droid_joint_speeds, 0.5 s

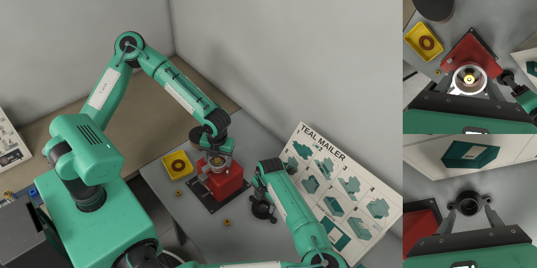R joints 103 39 -111 108 -84 75 67, 551 -168 65, 0 0 -100, 0 -100 0, 70. L joints 124 19 -115 110 117 -69 114, 487 23 170, 1 0 -100, 58 -82 0, 75. Torso joints 590. Base. Camera 62 -536 1142, 36 55 -76, 80 -59 -5

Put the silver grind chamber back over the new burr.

[0.00, -0.01, 0.00, 0.00, 0.00, 0.00, 0.01, 0.36, 0.00, 0.00, 0.00, 0.00, 0.00, 0.00, 0.00, 0.41, 0.000, 0.000, 0.000, 0.000]
